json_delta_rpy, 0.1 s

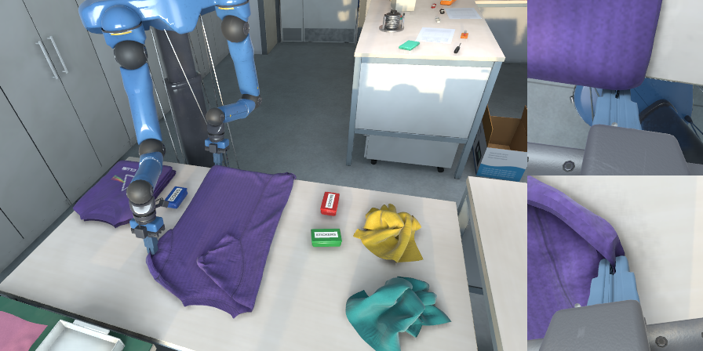R 578 -412 823, 14 -15 -98, -71 -70 0, 4. L 248 -25 799, 14 -17 -97, -75 -66 0, 2. Base. Camera 1446 -398 1713, -70 34 -63, 50 86 -8

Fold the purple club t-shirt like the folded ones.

{"right": {"position": {"x": 0.4, "y": 0.0, "z": 2.5}, "rotation": {"roll": -0.2, "pitch": -0.3, "yaw": 0.2}, "grip": 0.05}, "left": {"position": {"x": -0.5, "y": 0.6, "z": 2.9}, "rotation": {"roll": -0.5, "pitch": 0.0, "yaw": 0.0}, "grip": 0.00}}
